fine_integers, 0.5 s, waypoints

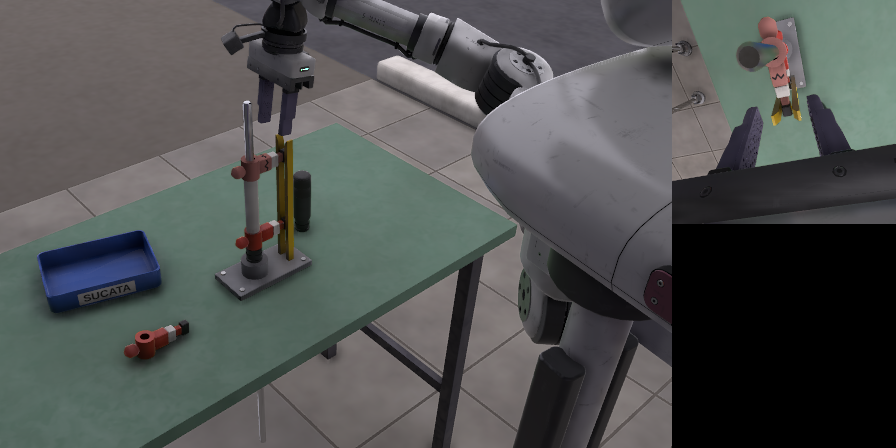R 813 62 294, -2 15 -99, 99 14 0, 44. Base. Camera -148 583 871, 68 -45 -58, -54 -84 3
81343,6216,29370,-19793,-22865,-1448,4400,0,0,0

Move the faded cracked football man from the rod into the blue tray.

80744,8730,23107,-19675,-22665,-1620,4400,3,-5,0
